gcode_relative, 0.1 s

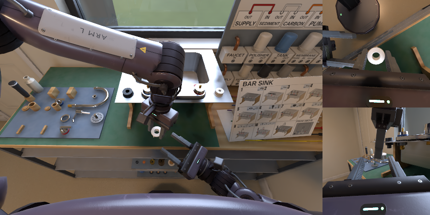R 318 -30 184, 55 81 19, 83 -56 0, 57. L 358 17 196, -17 12 -98, 60 80 0, 41. Base. Head 0 53. Camera 128 -2 646, 60 0 -80, 0 -100 0

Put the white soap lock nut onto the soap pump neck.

T1 G91 G1 X2.1 Y1.4 Z0.4 A0.1 B0.0 C-0.7 S56.7
T2 G91 G1 X0.1 Y0.3 Z0.0 A0.0 B0.0 C0.0 S30.8
